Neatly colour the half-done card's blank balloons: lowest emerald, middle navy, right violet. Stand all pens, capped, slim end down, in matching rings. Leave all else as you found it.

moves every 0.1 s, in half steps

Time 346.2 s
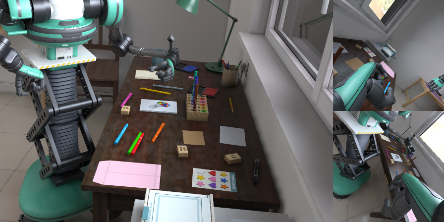C527 R396647556500600500567500574014t518526607i517567608m507543574r490540566l478539559e304594570 L499647636423518439438500579014t517474607i518433608m506456574r490460566l478461559e454649729

B481517569
B480518575
B479518576
B480517574
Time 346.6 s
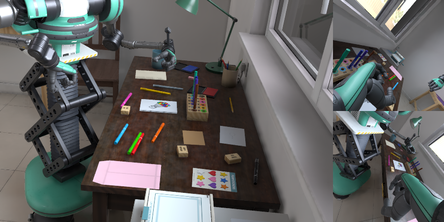C527 R419647570500600500550500586014t518526607i517567608m507543574r490540566l478539559e326594564 L503647671437518424423500564014t517474607i518433608m506456574r490460566l478461559e440649751

B481516568
B484514559
B488511545
B492508530
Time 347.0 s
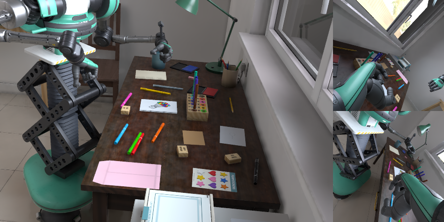C527 R433646583500600499537501593014t518526607i517567608m507543574r490540566l478539559e344594563 L501647694449517416415500552014t517474607i518433608m506456574r490460566l478461559e425649767

B496504515
B498503511
B498507519
B496513536
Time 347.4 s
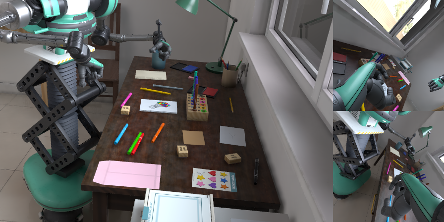C527 R437647586500600500533500594014t518526607i517567608m507543574r490540566l478539559e350594563 L500647701453518414412500548014t517474607i518433608m506456574r490460566l478461559e421649771

B494519551
B492522563
B490525571
B490526575
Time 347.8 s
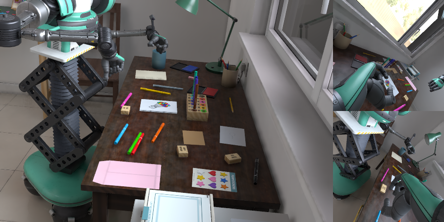C527 R457647608500600500514500599014t518526607i517567608m507543574r490540566l478539559e372594567 L497647733470518406405500530014t517474607i518433608m506456574r490460566l478461559e408649783

B490527575
B490525572
B491523565
B493519554
